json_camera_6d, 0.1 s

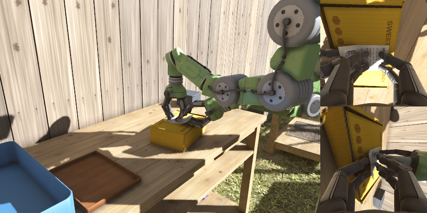R 129 44 1036, -75 32 58, -42 -91 -4, 22, tips 18 -18 147, 18 20 147, -18 20 147, -18 -13 146. L 66 43 1077, 0 95 32, -85 -17 49, 20, tips 18 18 146, 18 -18 147, -18 -18 147, -18 20 147. Base. Camera 480, 0 -95 -32
{"right": {"position": [0.129, 0.044, 1.036], "rotation": [-0.510, 0.276, -0.815, -0.420, -0.907, -0.044], "gripper": 0.022, "thumb": [0.018, -0.018, 0.147], "index": [0.018, 0.020, 0.147], "middle": [-0.018, 0.020, 0.147], "ring": [-0.018, -0.013, 0.146]}, "left": {"position": [0.066, 0.043, 1.077], "rotation": [-0.519, 0.275, -0.809, -0.855, -0.167, 0.491], "gripper": 0.020, "thumb": [0.018, 0.018, 0.146], "index": [0.018, -0.018, 0.147], "middle": [-0.018, -0.018, 0.147], "ring": [-0.018, 0.020, 0.147]}, "base": [0.000, 0.000, 0.000]}

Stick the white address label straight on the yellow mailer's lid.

{"right": {"position": [0.128, 0.043, 1.036], "rotation": [-0.513, 0.274, -0.813, -0.418, -0.907, -0.043], "gripper": 0.024, "thumb": [0.018, -0.021, 0.148], "index": [0.018, 0.018, 0.147], "middle": [-0.018, 0.018, 0.147], "ring": [-0.018, -0.027, 0.148]}, "left": {"position": [0.066, 0.052, 1.079], "rotation": [-0.517, 0.272, -0.811, -0.856, -0.165, 0.491], "gripper": 0.021, "thumb": [0.018, 0.019, 0.147], "index": [0.018, -0.018, 0.147], "middle": [-0.018, -0.018, 0.147], "ring": [-0.018, 0.019, 0.147]}, "base": [0.000, 0.000, 0.000]}
